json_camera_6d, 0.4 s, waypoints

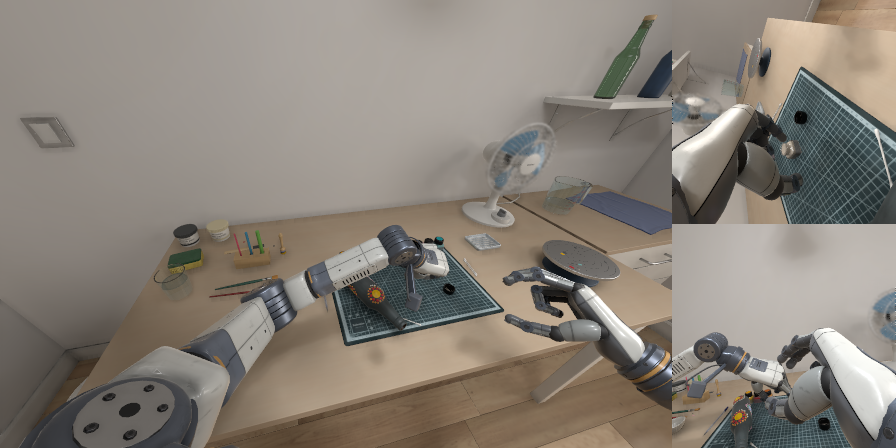R 308 132 387, -80 3 60, 18 -94 29, 48, tips 15 16 124, 23 78 125, 6 78 125, -10 40 66, -22 39 60. L 225 139 591, 3 47 88, -100 6 0, 31, tips 15 -15 124, 15 -78 126, 6 -43 74, -10 -40 66, -21 -39 59. Camera 542, 0 -83 -56
{"right": {"position": [0.308, 0.132, 0.387], "rotation": [-0.576, -0.340, -0.743, 0.180, -0.940, 0.291], "gripper": 0.048, "thumb": [0.015, 0.016, 0.124], "index": [0.023, 0.078, 0.125], "middle": [0.006, 0.078, 0.125], "ring": [-0.010, 0.040, 0.066], "little": [-0.022, 0.039, 0.060]}, "left": {"position": [0.225, 0.139, 0.591], "rotation": [0.057, 0.879, -0.474, -0.998, 0.065, 0.001], "gripper": 0.031, "thumb": [0.015, -0.015, 0.124], "index": [0.015, -0.078, 0.126], "middle": [0.006, -0.043, 0.074], "ring": [-0.010, -0.040, 0.066], "little": [-0.021, -0.039, 0.059]}}

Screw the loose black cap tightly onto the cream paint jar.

{"right": {"position": [0.360, 0.158, 0.410], "rotation": [-0.586, -0.287, -0.758, 0.186, -0.958, 0.219], "gripper": 0.048, "thumb": [0.015, 0.015, 0.124], "index": [0.024, 0.079, 0.126], "middle": [0.006, 0.078, 0.125], "ring": [-0.010, 0.040, 0.066], "little": [-0.021, 0.039, 0.060]}, "left": {"position": [0.325, 0.166, 0.619], "rotation": [-0.169, 0.922, -0.349, -0.978, -0.114, 0.173], "gripper": 0.031, "thumb": [0.015, -0.016, 0.125], "index": [0.015, -0.078, 0.126], "middle": [0.006, -0.043, 0.074], "ring": [-0.010, -0.040, 0.066], "little": [-0.021, -0.039, 0.060]}}
